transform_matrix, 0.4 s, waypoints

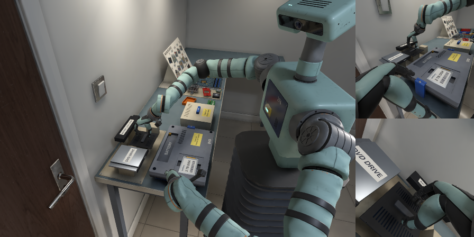R 575 -163 97, 0 0 -100, 98 -21 0, 36, tips 12 15 105, 18 64 105, 3 64 106. L 387 139 136, -43 -49 -76, -75 66 0, 81, tips 13 10 103, 18 -89 104, 3 -89 105. Base. Camera 402 692 777, 1 -83 -56, -100 -3 2
right matrix: 0.208 0.978 0.001 0.575 0.978 -0.208 -0.003 -0.163 -0.003 0.001 -1.000 0.097; gripper: 0.036; thumb: 0.012 0.015 0.105; index: 0.018 0.064 0.105; middle: 0.003 0.064 0.106
left matrix: -0.504 -0.751 -0.427 0.387 -0.573 0.660 -0.486 0.139 0.647 0.000 -0.763 0.136; gripper: 0.081; thumb: 0.013 0.010 0.103; index: 0.018 -0.089 0.104; middle: 0.003 -0.089 0.105
base: 0.000 0.000 0.000

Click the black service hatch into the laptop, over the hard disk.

right matrix: 0.213 0.977 0.010 0.575 0.977 -0.213 0.005 -0.163 0.007 0.009 -1.000 0.093; gripper: 0.030; thumb: 0.012 0.021 0.105; index: 0.018 0.059 0.105; middle: 0.003 0.058 0.106
left matrix: -0.504 -0.751 -0.427 0.388 -0.573 0.661 -0.485 0.139 0.646 0.000 -0.763 0.136
base: 0.000 0.001 0.000
